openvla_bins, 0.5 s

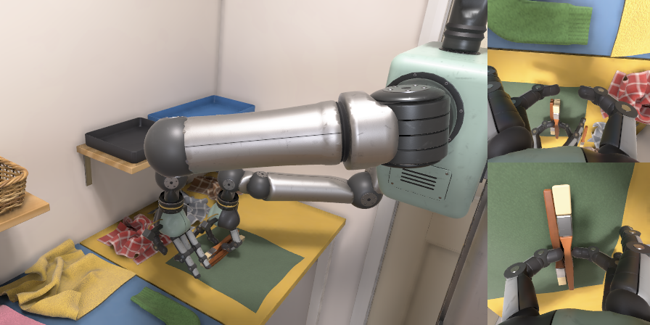R -72 246 1216, -17 87 46, -83 -38 41, 12, tips 0 -17 129, 23 82 143, 0 13 131, -23 83 142. L -187 242 1058, -8 91 41, -84 -29 47, 26, tips 0 23 129, 23 -103 129, 0 -20 130, -23 -100 131. Base. Camera 1549, 8 -91 -41

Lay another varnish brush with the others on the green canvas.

128 129 129 128 128 128 0 128 128 128 128 128 128 128 128 128 128 128 128 128 128 128 128 128 128 53 128 128 128 128 128 128 128 128 128 128 128 128 128 128 128
